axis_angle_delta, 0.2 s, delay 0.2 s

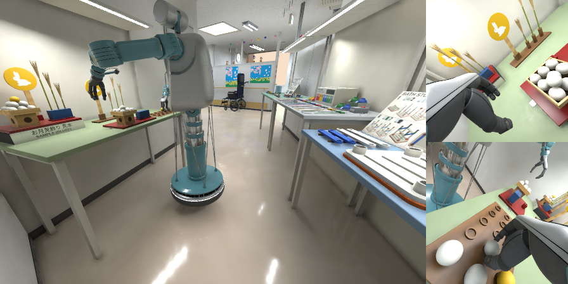R 358 -473 774, 0 -1 -100, 26 96 -1, 22, tips 15 21 124, 15 72 126, 6 44 74. L 536 187 953, 0 -1 -100, -94 35 0, 56, tips 15 -11 124, 21 -82 125, 4 -82 125. Base. Camera -155 1148 1036, 1 -93 -37, -100 -1 -1

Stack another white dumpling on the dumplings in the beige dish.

right position: 0.0 0.0 0.1; gripper: 0.3; thumb: 0.1 0.9 -0.2; index: 0.1 -1.0 -0.2; middle: 0.0 0.0 -0.3
left position: 0.0 0.0 0.0; gripper: 5.6; thumb: 0.0 0.1 0.0; index: 0.0 0.0 0.0; middle: 0.0 0.0 0.0
base: 0.0 0.0 0.0
